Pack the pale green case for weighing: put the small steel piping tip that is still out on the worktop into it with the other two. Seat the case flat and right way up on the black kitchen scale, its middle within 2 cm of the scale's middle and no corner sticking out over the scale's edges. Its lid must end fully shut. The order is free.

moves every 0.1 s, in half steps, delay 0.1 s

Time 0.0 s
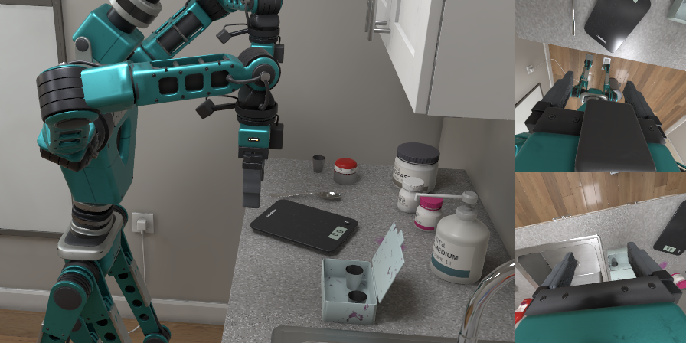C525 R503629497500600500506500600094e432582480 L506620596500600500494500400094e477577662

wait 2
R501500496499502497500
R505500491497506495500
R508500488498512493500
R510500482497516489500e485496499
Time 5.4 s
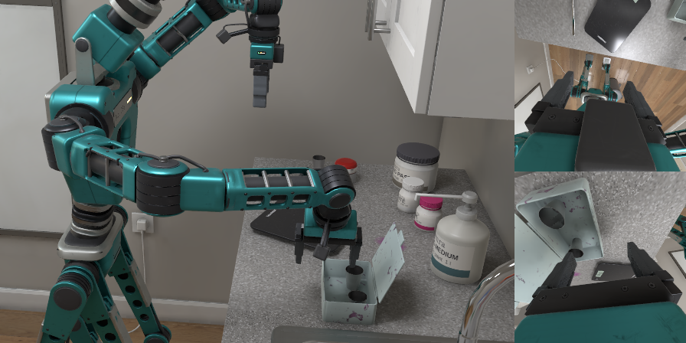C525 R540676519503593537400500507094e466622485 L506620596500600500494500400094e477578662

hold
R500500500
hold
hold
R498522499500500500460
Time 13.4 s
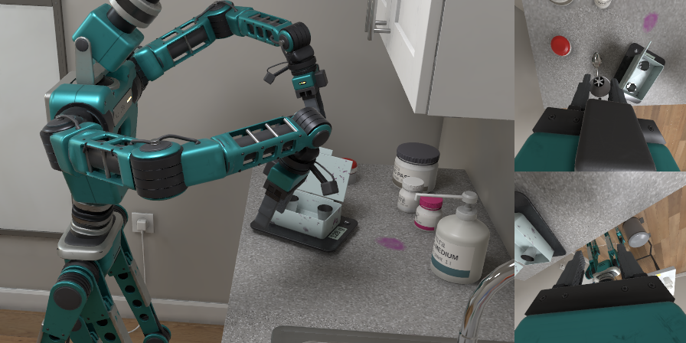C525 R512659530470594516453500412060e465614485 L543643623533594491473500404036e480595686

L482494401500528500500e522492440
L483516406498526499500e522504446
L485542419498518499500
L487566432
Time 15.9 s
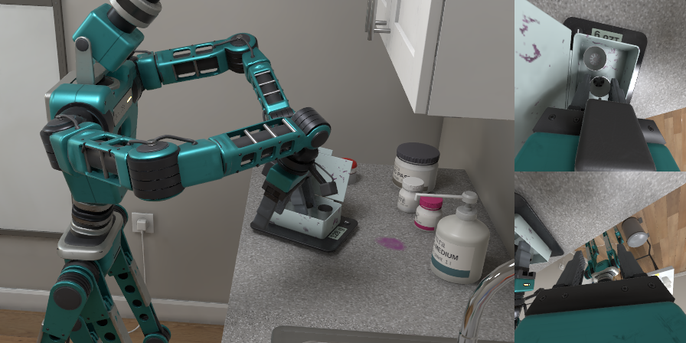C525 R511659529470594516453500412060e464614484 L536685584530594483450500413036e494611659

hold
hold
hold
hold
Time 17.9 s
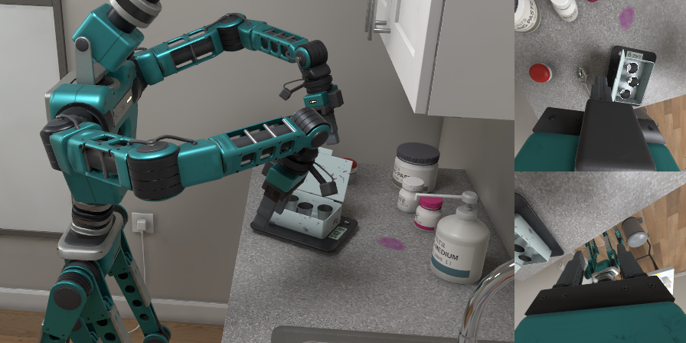C525 R511659529470594516453500412060e464614484 L551653611530594483450500413000e487601676

L495528490
L488506479
L482488471e499482483
L480478466
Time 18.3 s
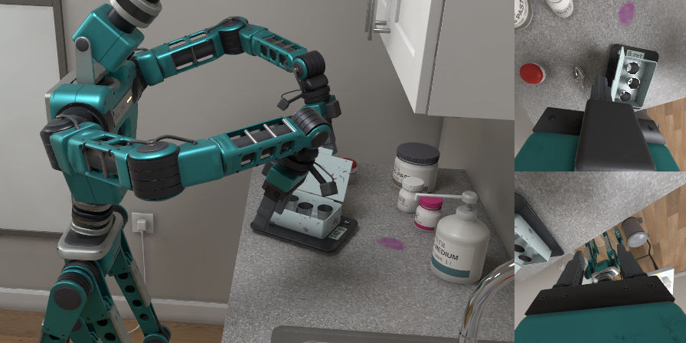C525 R511659529470594516453500412060e464614484 L550657608530594483450500413000e488603676

L480478466
L480482466
L480488464
L479494461
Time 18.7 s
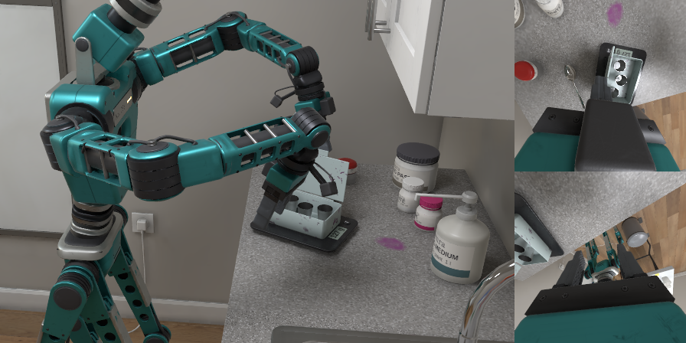C525 R511659529470594516453500412060e464614484 L545653600530594483450500413000e488599671

L477500461
L477506461
L477512461
L475524456
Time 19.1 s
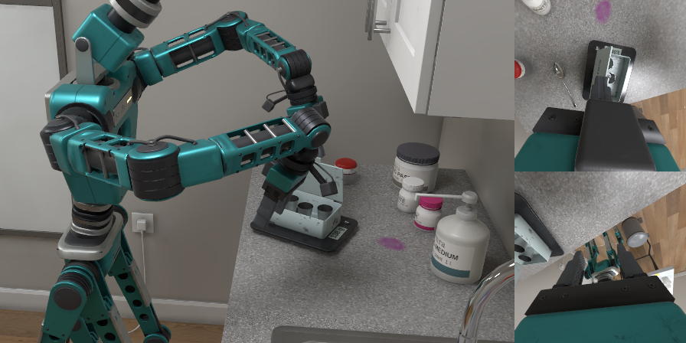C525 R511659529470594516453500412060e464614484 L540653591530594483450500413000e489598666

L472538451
L473554453
L478562459
L481566468e509520472
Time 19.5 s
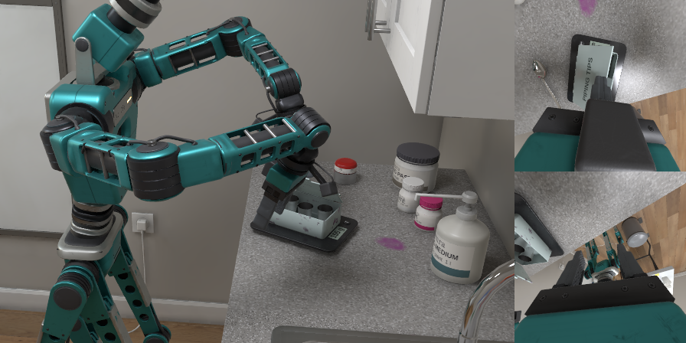C525 R511659529470594516453500412060e464614484 L535663581530594483450500413000e491600659

L486562479e508518475
L491550489
L497536495
L499526497
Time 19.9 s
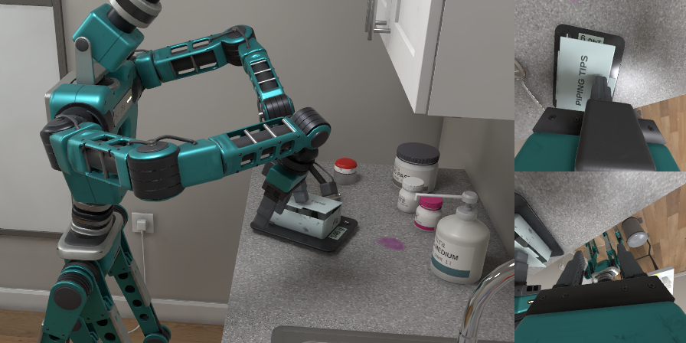C525 R511659529470594516453500412060e464614484 L532675577530594483450500413000e493604654

L499522497
hold
hold
hold
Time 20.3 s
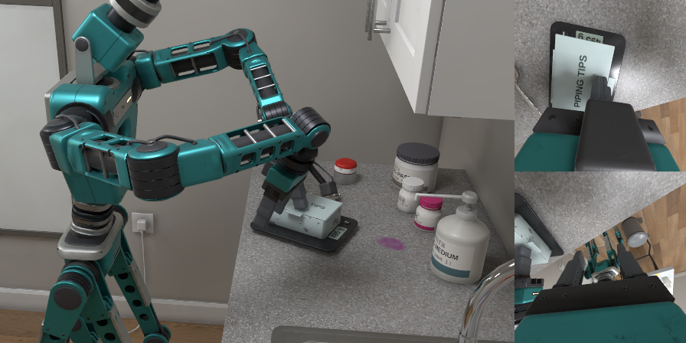C525 R511659529470594516453500412060e464614484 L532678576530594483450500413000e493606653

L499484502501500503510
L499462502501500503528
L497444503
L488442511500500500540
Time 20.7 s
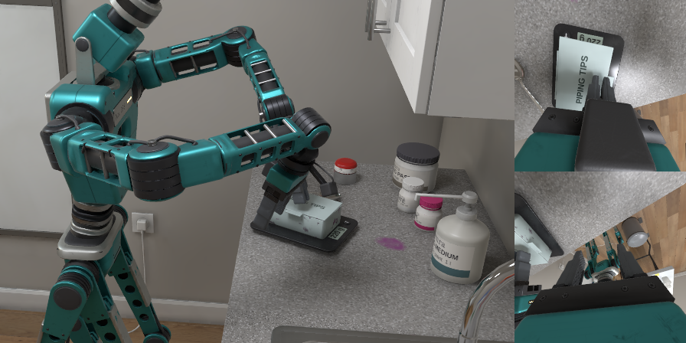C525 R511659529470594516453500412060e464614484 L532673577529594483450500413012e493605654

L472446529500500500536
L453450546500500500540
L443452557500500500540
L441456558500500500540
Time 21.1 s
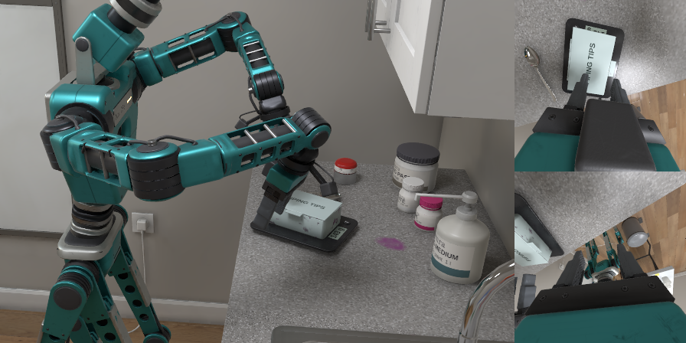C525 R511659529470594516453500412060e464614484 L524661584530594483450500413048e489598662

L450466549500500500540e472470554
L465476537501500503533
L481488519501500503500
hold
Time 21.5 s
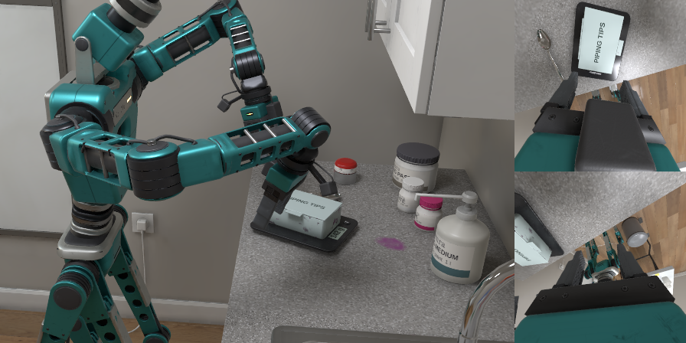C525 R511659529470594516453500412060e464614484 L515654594530594483450500413084e483591674

hold
L500500500
hold
hold
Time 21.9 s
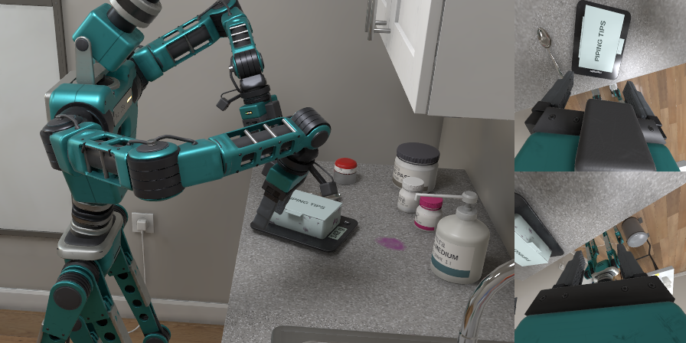C525 R511659529470594516453500412060e464614484 L514654594529594483450500413094e483591675

hold
hold
hold
hold
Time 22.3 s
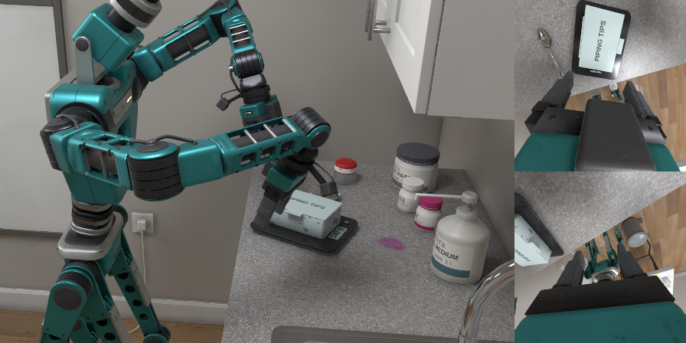C525 R511659529470594516453500412060e464614484 L514654594529594483450500413094e483591675

done
